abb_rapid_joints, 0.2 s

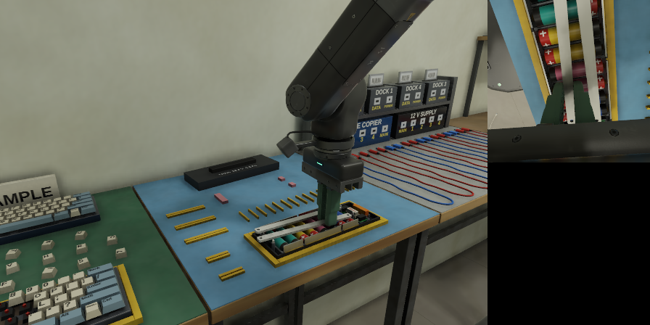R joints -13 27 112 0 40 -72, 413 13 35, 0 0 -100, 100 -10 0, 11. Torso joints 429. Base. Camera 17 410 337, 82 -46 -34, -50 -87 -2
MoveAbsJ [-12.6,27.2,112.4,0.1,40.4,-71.8], vmax, fine, tool0;
g_MoveTo 11.1;
Set_torso [429.1];
Set_base [0.0,0.0,0.0];

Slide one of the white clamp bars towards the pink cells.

MoveAbsJ [-11.9,25.5,112.0,0.1,42.6,-74.5], vmax, fine, tool0;
g_MoveTo 7.1;
Set_base [0.0,-0.1,0.0];
